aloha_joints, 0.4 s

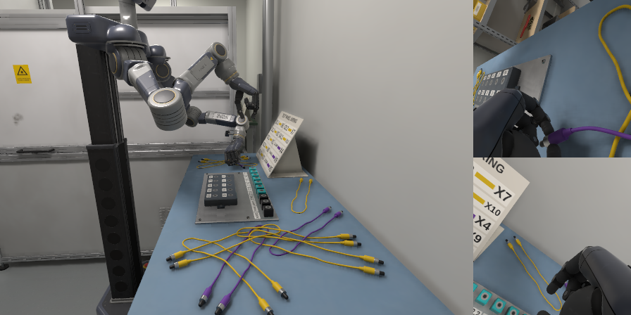R joints 49 64 -65 114 44 -97 45, 487 -191 303, 0 0 -100, 100 0 0, 12, tips 15 28 124, 15 66 126, 6 44 74, -10 40 66, -22 39 60. L joints 35 39 -67 63 75 -86 -122, 447 102 17, 19 -18 -97, 70 72 0, 2, tips 18 -34 106, 19 -59 107, 6 -44 64, -9 -41 57, -21 -41 52. Torso joints 726. Base. Camera 395 -1159 405, 5 96 -26, 100 -5 -1
[0.602, 0.679, -1.166, 1.095, 1.309, -1.509, -2.133, 0.02, 0.018, -0.034, 0.106, 0.019, -0.059, 0.107, 0.006, -0.044, 0.064, -0.009, -0.041, 0.057, -0.021, -0.041, 0.052, 0.854, 1.125, -1.133, 1.996, 0.769, -1.698, 0.781, 0.13, 0.015, 0.028, 0.124, 0.015, 0.066, 0.126, 0.006, 0.044, 0.074, -0.010, 0.040, 0.066, -0.022, 0.039, 0.060, 0.726, 0.000, 0.000, 0.000]

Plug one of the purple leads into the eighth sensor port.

[0.616, 0.692, -1.169, 1.136, 1.317, -1.533, -2.099, 0.00, 0.018, -0.036, 0.105, 0.019, -0.056, 0.106, 0.006, -0.044, 0.065, -0.010, -0.043, 0.057, -0.021, -0.041, 0.052, 0.854, 1.124, -1.135, 1.996, 0.768, -1.696, 0.781, 0.13, 0.014, 0.028, 0.125, 0.015, 0.066, 0.126, 0.006, 0.044, 0.074, -0.010, 0.040, 0.066, -0.021, 0.039, 0.059, 0.726, 0.000, 0.000, 0.000]
